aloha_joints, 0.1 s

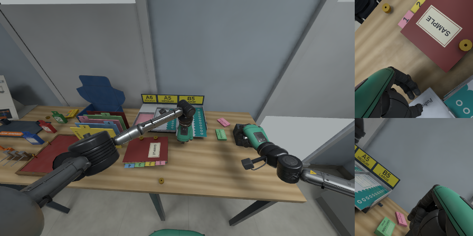R joints 32 83 -64 128 -33 -38 108, 479 -249 997, 63 10 -77, 76 13 64, 0, tips 21 44 80, 17 48 125, 6 44 75, -10 40 66, -22 39 60. L joints 62 9 -68 69 53 -90 -132, 550 0 909, 67 -6 -74, 74 -7 67, 14, tips 15 -32 124, 24 -61 125, 6 -62 125, -10 -41 66, -22 -39 60. Torso joints 339. Base. Head 3 38. Camera 104 4 1406, 76 4 -65, 5 -100 0
[1.085, 0.153, -1.193, 1.199, 0.919, -1.565, -2.303, 0.15, 0.015, -0.032, 0.124, 0.024, -0.061, 0.125, 0.006, -0.062, 0.125, -0.010, -0.041, 0.066, -0.022, -0.039, 0.060, 0.565, 1.448, -1.117, 2.241, -0.571, -0.670, 1.876, 0.00, 0.021, 0.044, 0.080, 0.017, 0.048, 0.125, 0.006, 0.044, 0.075, -0.010, 0.040, 0.066, -0.022, 0.039, 0.060, 0.339, 0.000, 0.000, 0.000, 0.052, 0.663]

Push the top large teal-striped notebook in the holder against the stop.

[1.117, 0.101, -1.186, 1.068, 0.925, -1.531, -2.369, 0.15, 0.015, -0.033, 0.124, 0.024, -0.062, 0.125, 0.006, -0.062, 0.125, -0.010, -0.040, 0.066, -0.021, -0.039, 0.059, 0.565, 1.448, -1.117, 2.240, -0.572, -0.669, 1.878, 0.00, 0.021, 0.044, 0.081, 0.017, 0.048, 0.125, 0.006, 0.044, 0.074, -0.010, 0.040, 0.066, -0.022, 0.039, 0.060, 0.339, 0.000, 0.000, 0.000, 0.055, 0.662]
